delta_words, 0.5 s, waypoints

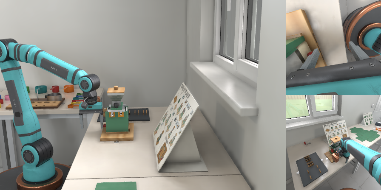R -270 553 1602, 0 100 0, -100 0 -2, 88. Camera 586, 0 24 97, 100 2 0

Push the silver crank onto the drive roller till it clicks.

R right 6 tipaway 0
